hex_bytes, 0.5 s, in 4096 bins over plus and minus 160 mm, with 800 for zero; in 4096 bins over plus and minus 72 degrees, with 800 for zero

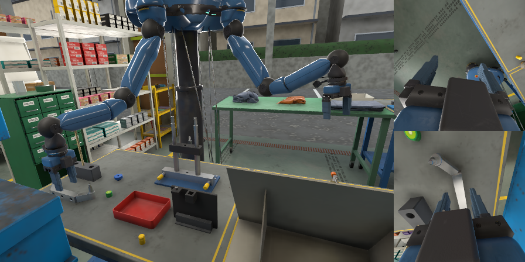R -514 419 702, 1 100 0, -39 0 -92, 48. L 582 240 875, 9 99 -9, -95 6 -30, 94. Base. Camera 1231, -1 31 95, 100 4 0

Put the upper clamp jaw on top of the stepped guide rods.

7DF8048298008008007DE800800800800800800000800800800
